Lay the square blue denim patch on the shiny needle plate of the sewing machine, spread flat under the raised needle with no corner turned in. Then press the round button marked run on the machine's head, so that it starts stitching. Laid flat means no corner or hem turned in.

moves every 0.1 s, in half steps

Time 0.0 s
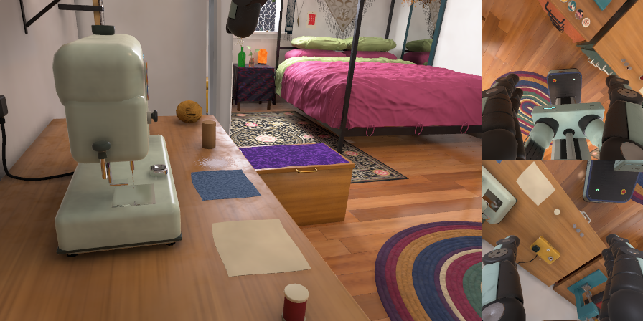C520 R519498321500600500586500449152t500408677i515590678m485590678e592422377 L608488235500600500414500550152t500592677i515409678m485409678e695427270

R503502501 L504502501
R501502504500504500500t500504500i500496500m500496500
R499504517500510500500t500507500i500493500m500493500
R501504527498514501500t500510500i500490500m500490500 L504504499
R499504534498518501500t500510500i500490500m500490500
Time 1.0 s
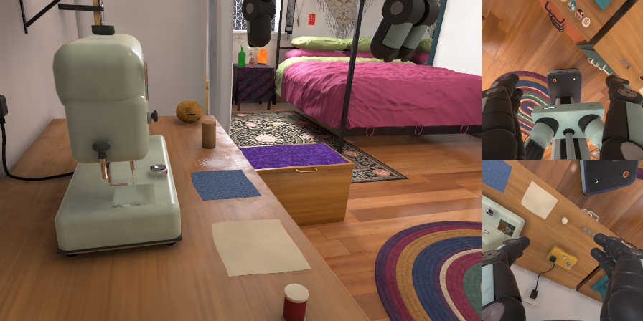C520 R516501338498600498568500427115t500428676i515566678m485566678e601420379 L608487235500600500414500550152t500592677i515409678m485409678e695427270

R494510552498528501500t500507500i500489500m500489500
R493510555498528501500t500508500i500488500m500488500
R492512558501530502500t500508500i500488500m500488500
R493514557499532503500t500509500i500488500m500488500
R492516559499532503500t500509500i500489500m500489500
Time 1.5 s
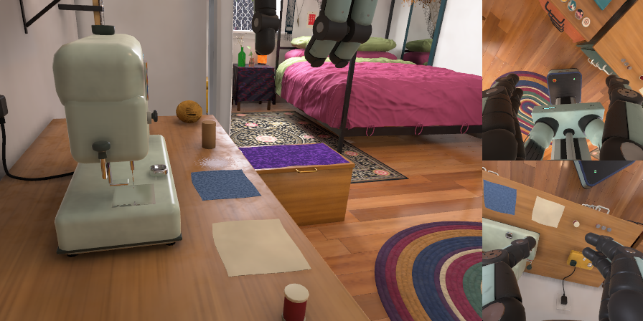C520 R514505353496600497545499411086t500440677i515548678m485548678e606419379 L608487235500600500414500550152t500592677i515409678m485409678e695427270

R491516562499532503500t500509500i500495500m500495500
R492518564499534503500t500509500i500495500m500495500
R490520564499534503500t500509500i500496500m500496500
R490520564499534503500t500510500
R490522564499536503500t500503500i500497500m500497500
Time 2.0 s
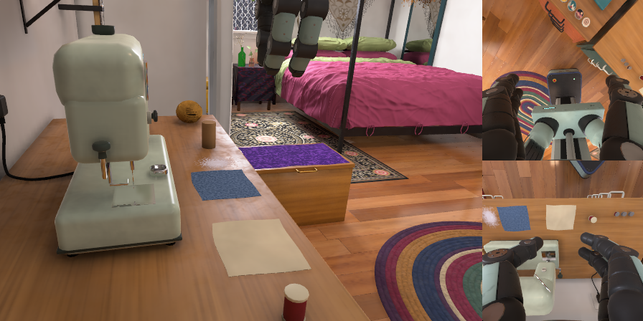C520 R510510371493600497515498401065t500454677i515542678m485542678e608419379 L608487235500600500414500550152t500592677i515409678m485409678e695427270

R488524567501536502500t500512498i500489498m500489498
R488526565501536504500t500502500i500499500m500499500
R488526565499536504500t500504500i500498500m500498500
R490528564499538504500t500498501i500505501m500505501
R490528564501538504500
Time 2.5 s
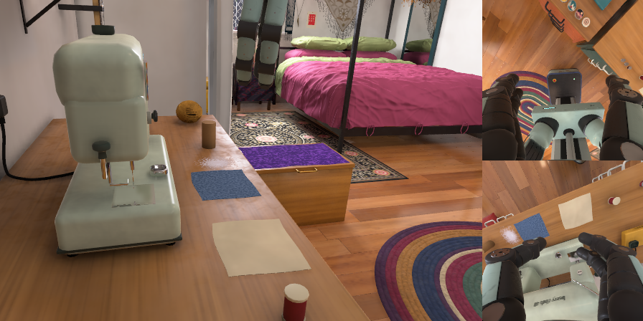C520 R507516387490600499484497401057t500459676i515538678m485538678e605419379 L608487235500600500414500550152t500592677i515409678m485409678e695427270

R487530563501536504500
R486532561501536504500
R486536561501536504500
R488536559501536504500
R487536557501536504500
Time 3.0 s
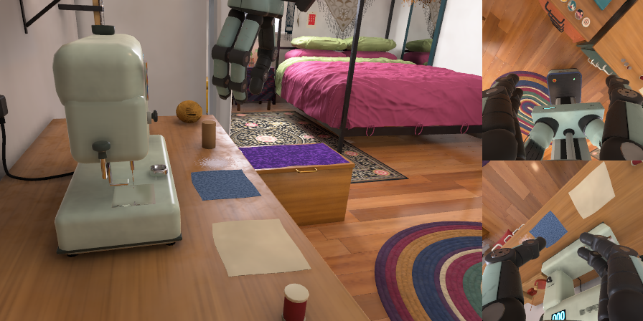C520 R502526406488599503450497414060t500458677i515540678m485540678e598421380 L608487235500600500414500550152t500592677i515409678m485409678e695427270

R486538555501534504500
R488540552501534504500
R488540548501534504500
R488540546501532504500
R489540544503530503500
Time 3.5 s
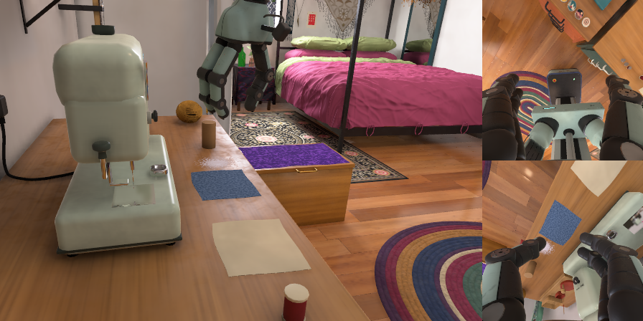C520 R498537420488599508426496433060t500458677i515540678m485540678e588424383 L608487235500600500414500550152t500592677i515409678m485409678e695427270

R490542541503530501500
R491542537503530501500
R490542533501528504500
R489540531501526504500
R492538528503524501500
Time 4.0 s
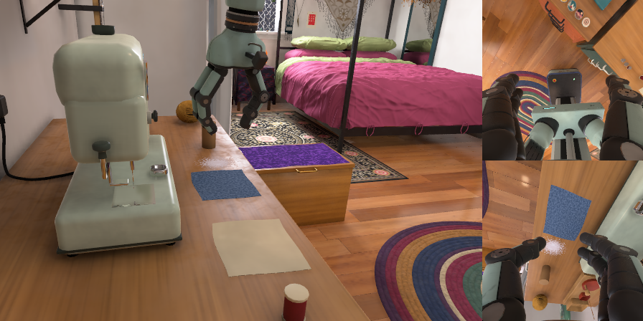C520 R495547429489599511412496452060t500458677i515540678m485540678e578429386 L608487235500600500414500550152t500592677i515409678m485409678e695427270

R493538523503524501500e426550531
R494536519503522503500 L504504499
R496534520503520501500
R495530516503518501500
R496528512501516502500
